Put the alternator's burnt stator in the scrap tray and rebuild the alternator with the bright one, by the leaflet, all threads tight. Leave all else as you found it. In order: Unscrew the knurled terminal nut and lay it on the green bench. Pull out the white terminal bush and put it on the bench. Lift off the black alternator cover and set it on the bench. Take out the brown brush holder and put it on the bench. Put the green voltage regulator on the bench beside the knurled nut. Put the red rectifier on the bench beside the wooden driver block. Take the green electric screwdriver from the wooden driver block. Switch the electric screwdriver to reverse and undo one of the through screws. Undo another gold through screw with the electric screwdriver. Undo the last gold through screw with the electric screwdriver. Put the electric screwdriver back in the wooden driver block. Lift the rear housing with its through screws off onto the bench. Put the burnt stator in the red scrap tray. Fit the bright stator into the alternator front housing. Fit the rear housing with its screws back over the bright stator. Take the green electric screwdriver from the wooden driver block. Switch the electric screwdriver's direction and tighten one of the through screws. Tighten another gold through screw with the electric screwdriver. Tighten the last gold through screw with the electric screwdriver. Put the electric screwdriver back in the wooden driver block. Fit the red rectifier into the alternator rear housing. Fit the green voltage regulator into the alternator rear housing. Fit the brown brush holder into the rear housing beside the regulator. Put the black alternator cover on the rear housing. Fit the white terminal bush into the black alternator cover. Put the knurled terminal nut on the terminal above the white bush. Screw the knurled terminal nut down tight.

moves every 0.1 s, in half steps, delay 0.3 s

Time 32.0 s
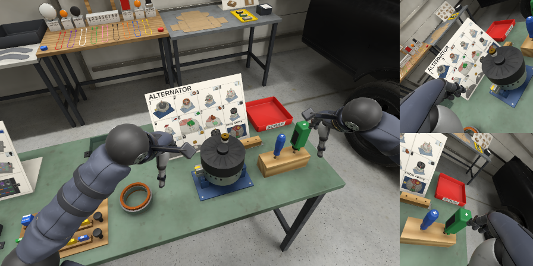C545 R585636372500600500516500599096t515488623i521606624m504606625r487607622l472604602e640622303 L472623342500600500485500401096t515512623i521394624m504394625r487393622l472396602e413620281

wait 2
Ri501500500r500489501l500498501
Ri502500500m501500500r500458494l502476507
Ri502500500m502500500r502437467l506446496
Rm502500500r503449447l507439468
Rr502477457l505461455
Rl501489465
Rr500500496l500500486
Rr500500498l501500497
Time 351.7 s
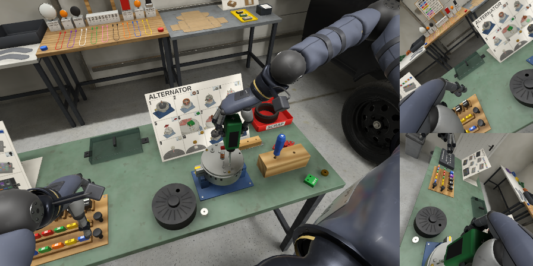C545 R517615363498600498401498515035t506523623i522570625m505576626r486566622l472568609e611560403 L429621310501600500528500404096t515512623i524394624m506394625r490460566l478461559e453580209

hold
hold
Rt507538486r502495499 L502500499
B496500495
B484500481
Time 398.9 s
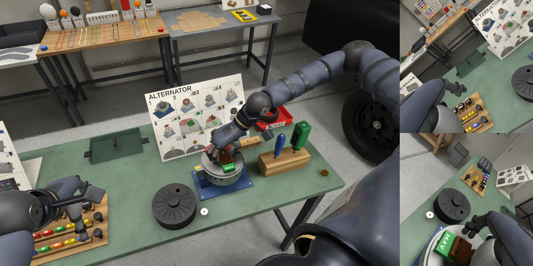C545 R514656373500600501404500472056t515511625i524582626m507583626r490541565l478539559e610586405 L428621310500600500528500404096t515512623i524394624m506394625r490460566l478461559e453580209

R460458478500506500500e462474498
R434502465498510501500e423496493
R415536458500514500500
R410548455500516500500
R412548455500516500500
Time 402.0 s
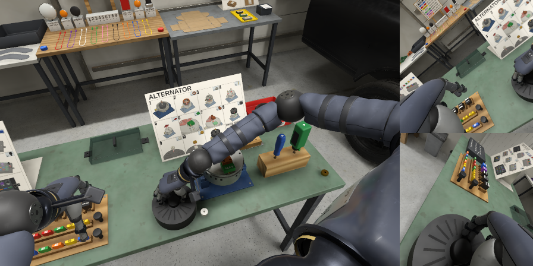C545 R467685349499600500400499497050t515514625i524579626m507578625r490541566l479539559e561610381 L429621310500600500528500404096t515512623i524394624m506394625r490460566l478461559e453580209

Rt500504500i499492499m500495500
Rt500505500i500492499m500495500
Ri500493500m500495500
Rt500506500i500499500m500495500
Rt501507499i499496499m500497499
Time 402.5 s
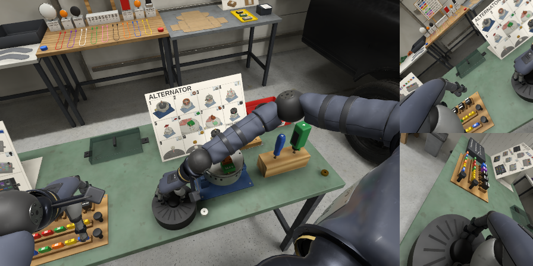C545 R467685349500600499400500497038t515517625i524570626m507571625r490541566l479539559e561610381 L429621310500600500528500404096t515512623i524394624m506394625r490460566l478461559e453580209

Rt502521495i498490497m499492496r500500498l500500498
Rt503533490i498484495m499486494r500500497
Rt503536488i498482494m499484493l501500497
Rt504536488i498480494m500483494r500500497
Rr500500497l501500497
hold
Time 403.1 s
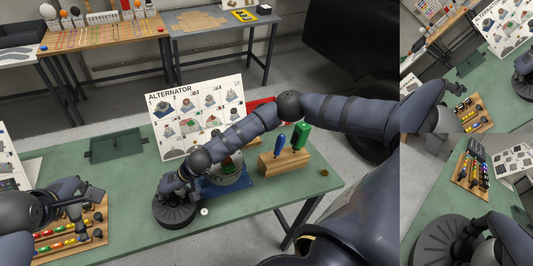C545 R467685349500600499400500497032t515521624i524568625m506568625r490540563l479539557e561610381 L429621310500600500528500404096t515512623i524394624m506394625r490460566l478461559e453580210

Rt503536487r499500497l500500498
Rl500500498
R502500499r500501497
R502486499
R500464500m499483493r500501498l500501499
R500432500
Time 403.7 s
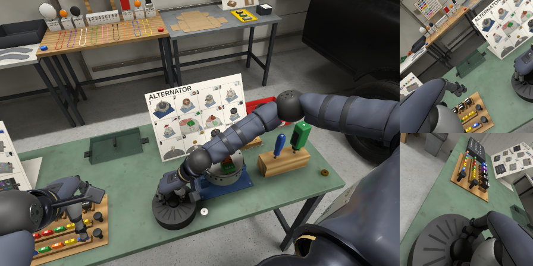C545 R467685349500600500400500497032t515521624i525568626m507568625r490540559l479539553e561610381 L429621310500600500528500404096t515512623i524394624m506394625r490460566l478461559e453580210

R502408501
R502396501r500501499l500501499e502438522
R506394505e504432522
R518396513e518436528
R534402524e535444534
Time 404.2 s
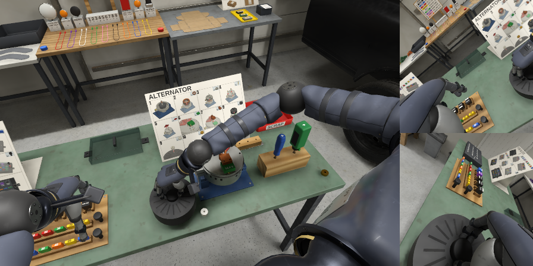C545 R467669349500600500400500497032t514521624i525568626m507568625r490541557l479540552e562599386 L428621310500600500528500404096t515512623i524394624m506394625r490460566l478461559e453580209

R552416535e551446539
R567430545
R578444553t505535487i496480493r499501499l500501500
R581450556
R581454556
